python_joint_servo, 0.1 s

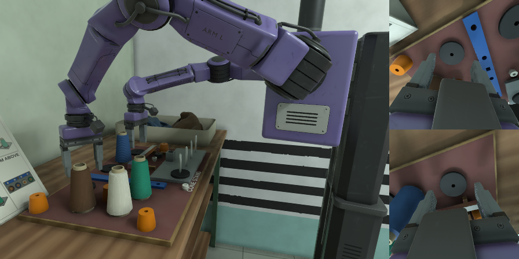R joints 92 -2 64 42 -42 -88 64, 622 -17 60, 0 0 -100, 4 -100 0, 76. L joints 121 28 25 81 -29 -63 10, 577 292 72, 0 0 -100, -46 -89 0, 69. Torso joints 736. Base. Camera 62 762 341, 37 -90 -23, -92 -38 3
right.servo_j([1.608, -0.037, 1.110, 0.737, -0.735, -1.543, 1.121])
right.gripper.move(0.076)
left.servo_j([2.117, 0.495, 0.428, 1.415, -0.508, -1.092, 0.179])
left.gripper.move(0.069)
torso.move(0.736)
base.move(0.000, 0.000, 0.000)

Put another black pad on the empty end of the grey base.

right.servo_j([1.558, -0.068, 1.092, 0.678, -0.752, -1.505, 1.085])
left.servo_j([2.118, 0.495, 0.428, 1.416, -0.508, -1.092, 0.180])
